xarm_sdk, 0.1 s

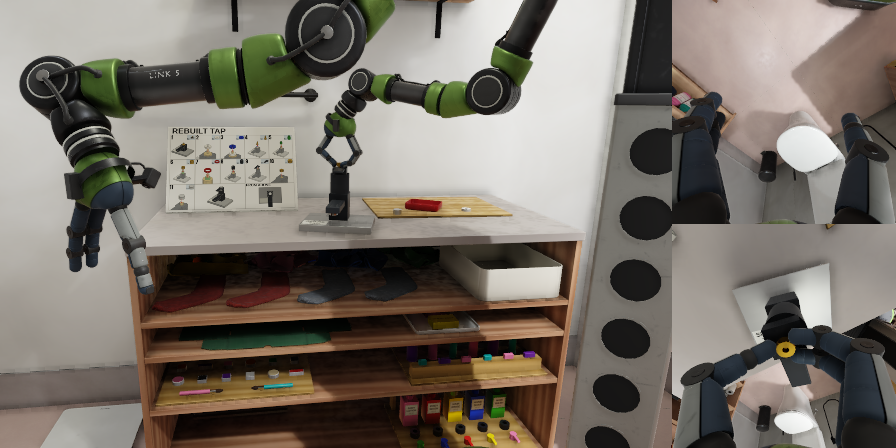R 634 -196 171, 0 0 -100, -95 -31 0, 12, tips 0 -16 129, 12 13 130, -12 13 130. L 442 593 129, 0 0 -100, -100 0 0, 126, tips 0 75 145, 12 -74 147, -12 -74 147. Base. Camera -142 906 344, 56 -79 -24, -81 -58 1
right.set_servo_cartesian([633.7, -195.9, 170.8, -179.8, 0.2, -72.0])
right.set_gripper_position(78)
right.move_thumb(0.0, -15.7, 129.1)
right.move_index(11.5, 12.7, 130.0)
right.move_middle(-11.5, 13.3, 130.3)
left.set_servo_cartesian([442.4, 593.5, 128.8, 179.9, -0.1, -90.0])
left.set_gripper_position(850)
left.move_thumb(0.0, 75.2, 145.4)
left.move_index(11.5, -74.1, 146.5)
left.move_middle(-11.5, -74.1, 146.5)
base.move(0.0, 0.0, 0.0)

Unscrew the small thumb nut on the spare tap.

right.set_servo_cartesian([634.1, -195.2, 170.0, -179.9, 0.1, -55.1])
right.set_gripper_position(0)
right.move_thumb(0.0, -6.4, 122.5)
right.move_index(11.5, 5.3, 126.0)
right.move_middle(-11.5, 4.9, 126.3)
left.set_servo_cartesian([442.6, 593.1, 128.9, 179.9, -0.1, -90.0])
base.move(-0.2, 0.1, 0.0)
